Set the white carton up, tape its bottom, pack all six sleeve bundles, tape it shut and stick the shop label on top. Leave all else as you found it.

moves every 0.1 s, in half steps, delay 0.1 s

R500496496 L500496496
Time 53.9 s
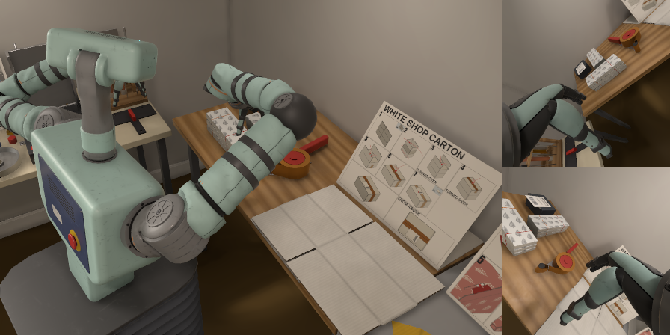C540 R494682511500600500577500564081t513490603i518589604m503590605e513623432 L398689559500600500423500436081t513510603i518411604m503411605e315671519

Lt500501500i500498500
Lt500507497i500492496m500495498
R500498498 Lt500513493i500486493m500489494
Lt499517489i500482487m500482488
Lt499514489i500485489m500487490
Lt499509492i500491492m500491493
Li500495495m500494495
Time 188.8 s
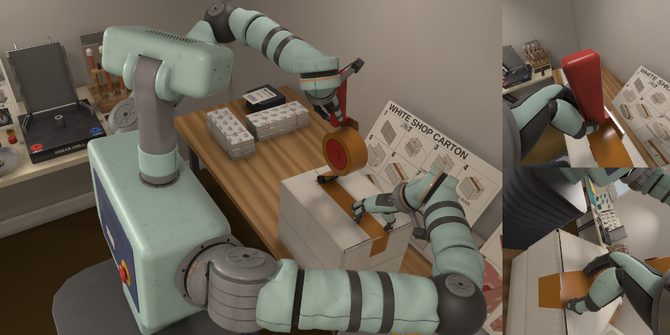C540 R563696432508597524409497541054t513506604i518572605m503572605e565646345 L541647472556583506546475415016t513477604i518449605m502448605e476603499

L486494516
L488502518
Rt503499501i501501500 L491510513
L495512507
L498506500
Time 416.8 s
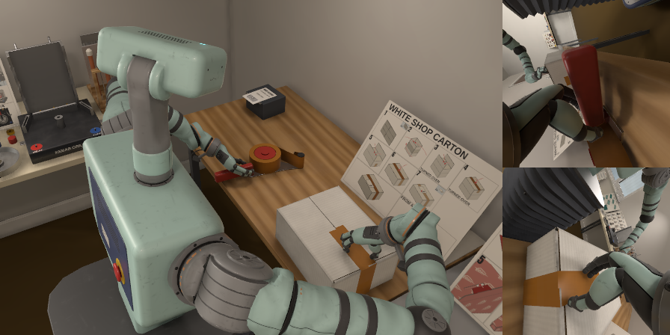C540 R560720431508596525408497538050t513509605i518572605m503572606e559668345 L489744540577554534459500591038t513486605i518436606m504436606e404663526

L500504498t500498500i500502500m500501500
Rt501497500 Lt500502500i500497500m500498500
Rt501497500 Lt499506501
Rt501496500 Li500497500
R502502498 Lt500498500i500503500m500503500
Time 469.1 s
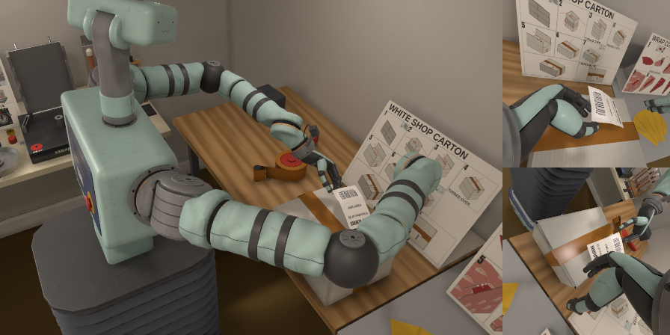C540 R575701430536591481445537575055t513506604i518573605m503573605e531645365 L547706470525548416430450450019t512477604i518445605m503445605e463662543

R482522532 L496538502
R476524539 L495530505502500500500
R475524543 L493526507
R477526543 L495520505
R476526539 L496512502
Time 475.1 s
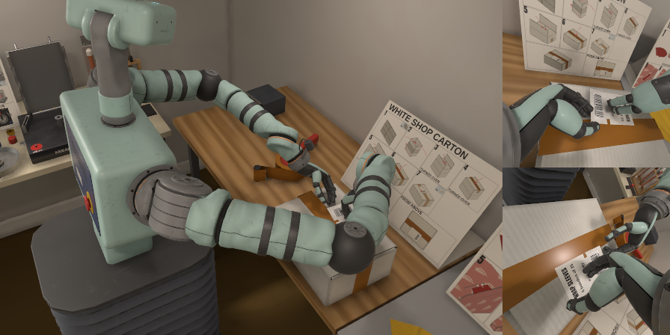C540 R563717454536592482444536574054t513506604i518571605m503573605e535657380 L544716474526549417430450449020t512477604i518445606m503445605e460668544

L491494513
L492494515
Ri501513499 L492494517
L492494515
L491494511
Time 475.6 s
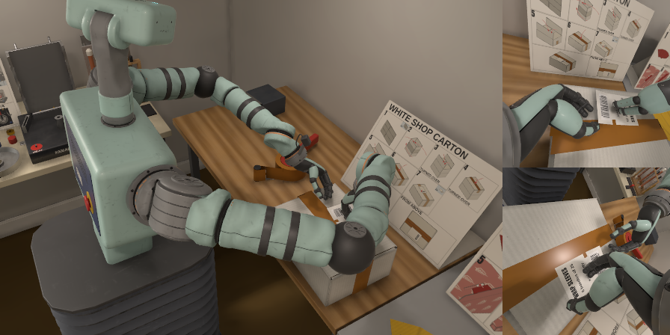C540 R563717454536592482444536574054t513506604i518571605m503573605e535657380 L543715478526549417430451449020t512477604i518445606m503445605e458667547

L495496507
hold
Ri502514499
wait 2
R500502500i502514498 L495494507t500505500i500494500m501494500
R498496500 L491490513t500511500i500489500m501488500
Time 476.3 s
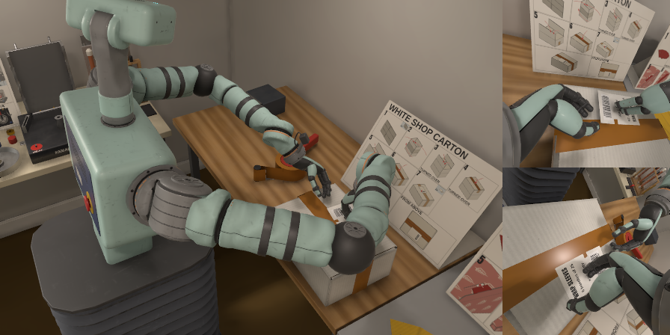C540 R563717454536592482444537574054t513506604i518572606m503573605e535656380 L542715479526549417430450449020t512477604i518445606m503445605e457667549

R496486504 L488486521498498504500t500512500i499488500m500488500
R493478509 L485480528497496508500
R483478524i499497500 L482472532494490519500
R474484539i499490501 L478466537490484533500
R475496541i499489501 L477462543487480546500
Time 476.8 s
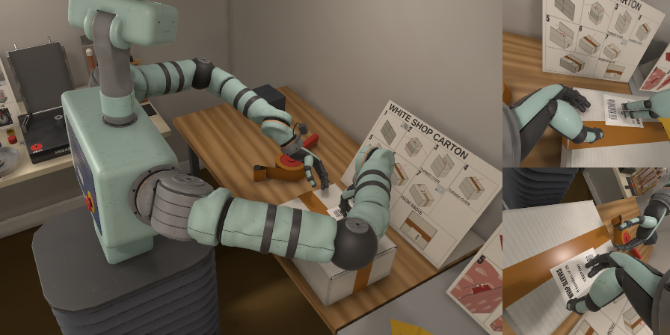C540 R561714458536591481444537574059t513506604i519583604m503573605e536655384 L539710486525549417439441447044t512489604i517432606m503432605e454659554

R480508535i499492501 L476460549486478550500
R488514521 L472462554486478550500
R493518509 L472464556485480546500
R496516500 L474468549489484540500
R498512498 L476474539492488533500
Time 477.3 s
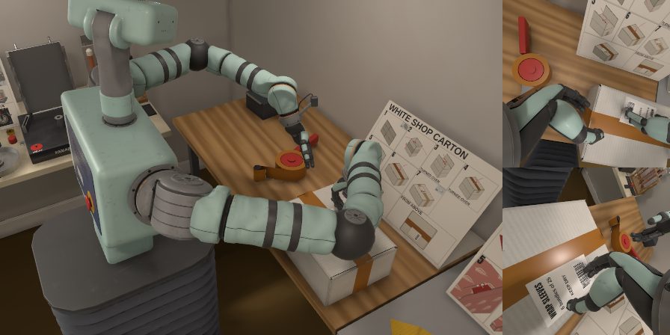C540 R558717464536591481444538574054t513506604i518572605m503573605e536657388 L532700500521548415482416448045t512489604i517432606m503432605e451648558

L482480532493490527500
R500508496 L487484528492490521500
R502508496i501503500 L491484523494492519500
L490486521496492519500
Ri501504500 L492488517498494514500
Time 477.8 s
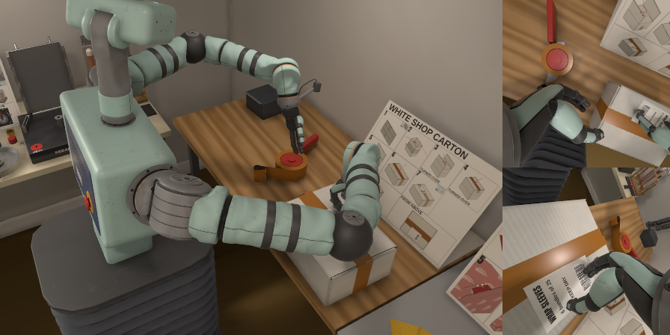C540 R557718465536592482444537574053t513506604i517570605m503573605e536658388 L527696509518547414506412454045t512489604i517432606m503432605e450644559

Ri501505501 L493490511497496510500
L496494504
Ri502506501
hold
Ri502507500
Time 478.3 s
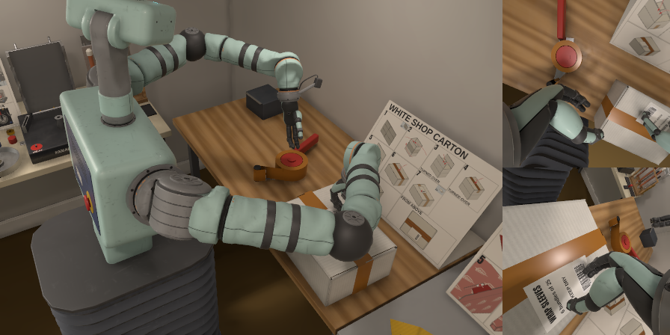C540 R557718465536592482444536574053t513506604i517570606m503573605e536658388 L526694511518546413513412455045t512489604i517432606m503432605e450644559

hold
Ri502508500
hold
L500498498
Ri502509499
hold
Ri502509499
Ri502509500
R500504496t500495500i502515499m500505500
R500498496t500492500i502520498m500508500
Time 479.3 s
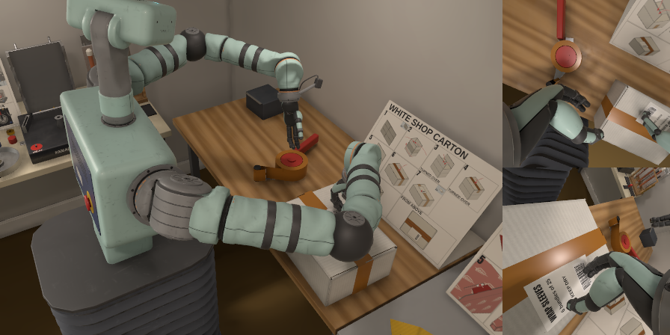C540 R558717465536592482444537574055t513505604i518572605m503574605e536658388 L526694511518547413513412455045t512489604i517432606m503432605e450644559

R500486496i502521497
R499472494i502519496
R508454479i500504499
R519436457i498492502
R530434432i498489503
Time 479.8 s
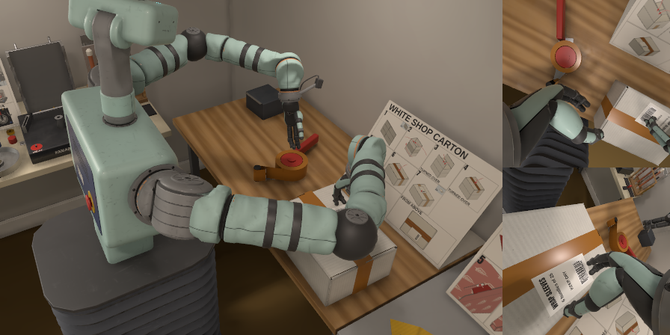C540 R560708460537591481444537574075t513498604i519590603m503580605e536652383 L527694511518546413513412455045t512489604i517432606m503432605e450644559

R542444411i499491502
R549452402
R551454399
R550456397
R551456399
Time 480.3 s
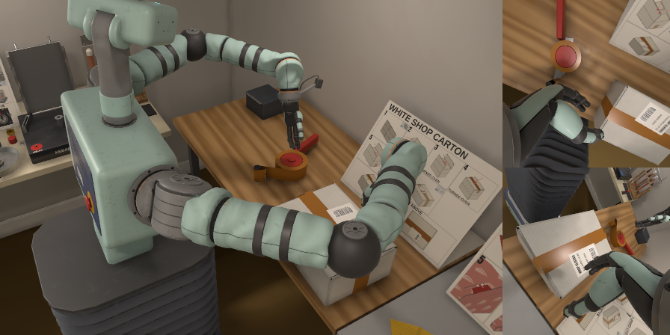C540 R574695433536591482444537574070t513498604i518581605m503580605e531643366 L527694511518547413513412455045t512489604i517432606m503432605e450644559

R544460412 L496498500
R532468432
R519480457
hold
R500496498
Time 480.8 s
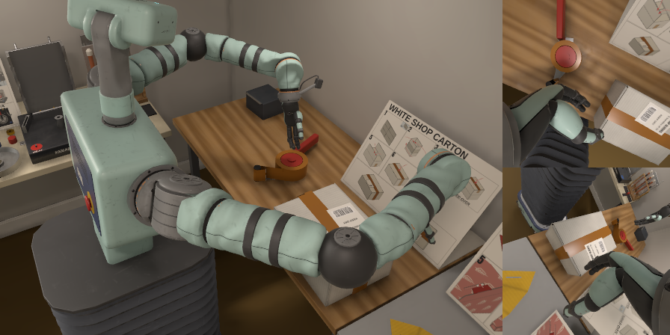C540 R582688417536591482444537574071t513498604i518581605m503580605e528639361 L527694511518547413513412455045t512489604i517432606m503432605e450644559

hold
hold
hold
hold
hold
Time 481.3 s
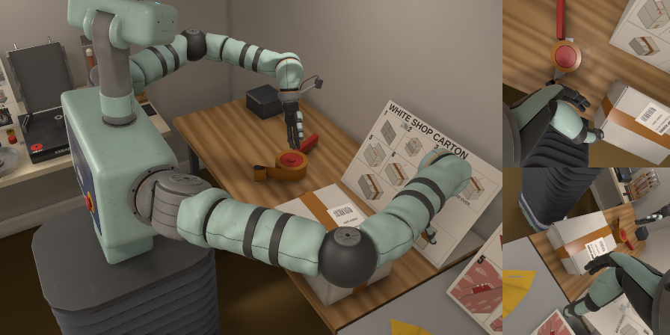C540 R582688417536591481444537574071t513498604i518581605m503580605e528639361 L527695511518547413513412455045t512489604i517432606m503432605e450644559

hold
hold
hold
hold
hold
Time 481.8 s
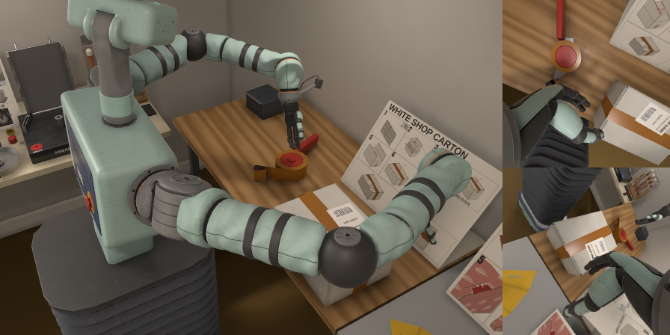C540 R582688417536591481444537574071t513498604i518581605m503580605e528639361 L527695511518547413513412455045t512489604i517432606m503432605e450644559

done
